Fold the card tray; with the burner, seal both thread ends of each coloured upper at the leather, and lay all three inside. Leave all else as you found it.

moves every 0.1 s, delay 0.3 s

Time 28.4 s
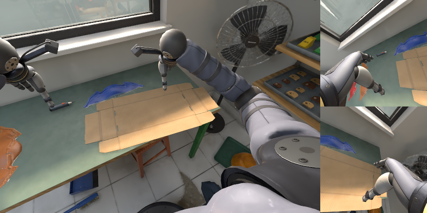C549 R505595372500600500497500600096t515488623i521606624m504606626r487607622l472603603e574586332 L404585339500600500567500426096t515512623i521394624m504394625r487393622l472396602e385576260 E473550

E593501
E576501
hold
hold
hold
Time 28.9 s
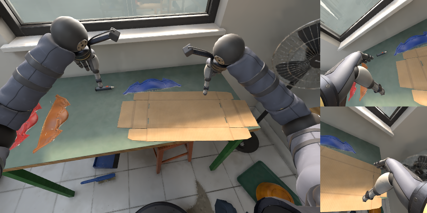C550 R553595361500600500533500595096t515488623i521606624m504606626r487607622l472603603e604586299 L447585365500600500537500407096t515512623i521394624m504394625r487393622l472396602e402576299 E493550

hold
hold
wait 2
R510507502499501500500 L503508503
R522515505 L507517507499500501500
R533523508498502500500 L512526511498500501500
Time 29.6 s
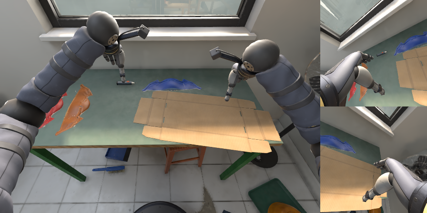C550 R567595355500600500543500590096t515488623i521606624m504606626r487607622l472603603e611586287 L463585370500600500527500404096t515512623i521394624m504394625r487393622l472396602e410576309 E500550

R541528510497503500500 L516531514497500501500
R545532512497503499500 L518537516497500501500
R547533512497503499500 L517539517497500501500
R547533512497503499500 L517541517497500501500
R547533512497503499500 L518541517498500502500
